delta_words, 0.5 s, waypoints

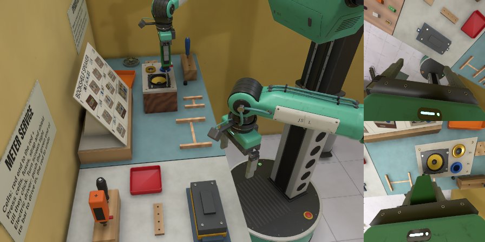R -80 662 1220, 0 100 0, -17 0 98, 42. L 142 630 575, 0 100 0, -46 0 89, 110. Base. Camera 963, -1 65 76, 100 1 0

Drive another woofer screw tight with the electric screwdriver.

R down 8 tipaway 0 close 10 L right 0 B500500500
